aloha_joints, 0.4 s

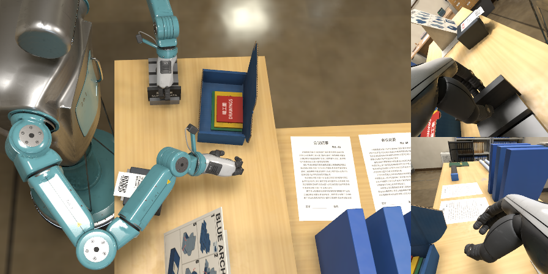R joints 75 51 -72 117 37 -60 108, 573 -138 178, 24 60 -77, 92 -38 0, 30, tips 15 24 124, 21 69 125, 4 70 125. L joints 53 55 -63 132 71 -61 -13, 348 117 68, 0 0 -100, -18 98 0, 23, tips 15 -28 124, 21 -66 125, 4 -67 125. Torso joints 274. Base. Camera 476 -663 1453, 2 41 -91, 99 10 6
[0.927, 0.958, -1.100, 2.295, 1.237, -1.056, -0.219, 0.24, 0.015, -0.028, 0.124, 0.021, -0.066, 0.125, 0.004, -0.067, 0.125, 1.307, 0.892, -1.250, 2.036, 0.645, -1.048, 1.880, 0.32, 0.015, 0.024, 0.124, 0.021, 0.069, 0.125, 0.004, 0.070, 0.125, 0.274, 0.000, 0.000, 0.000]

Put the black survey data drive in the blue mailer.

[0.927, 0.957, -1.099, 2.295, 1.237, -1.057, -0.218, 0.11, 0.015, -0.034, 0.124, 0.021, -0.057, 0.126, 0.004, -0.061, 0.125, 1.307, 0.892, -1.250, 2.036, 0.645, -1.047, 1.880, 0.32, 0.015, 0.024, 0.125, 0.021, 0.069, 0.125, 0.004, 0.070, 0.125, 0.274, 0.000, 0.000, 0.000]
